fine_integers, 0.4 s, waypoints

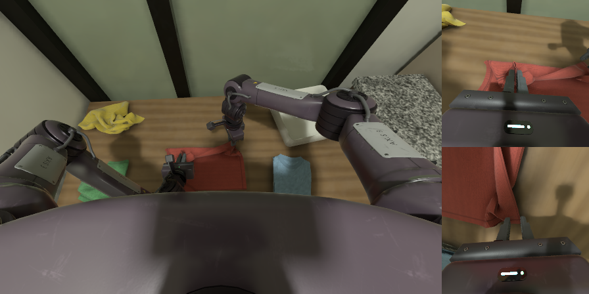R 482 -47 33, -6 -2 -100, 93 37 -7, 22. L 398 159 46, 82 4 -57, 5 -100 0, 5. Base. Head 0 64. Camera 118 1 724, 43 0 -90, 0 -100 0
48211,-4740,3250,-17435,-25654,826,2154,39850,15860,4603,-27682,-661,-14398,462,0,0,0,15,11179

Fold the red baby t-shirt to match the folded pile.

48158,-4848,1630,-17373,-25654,867,2154,39852,15879,4598,-27674,-657,-14401,647,-19,6,0,21,11176
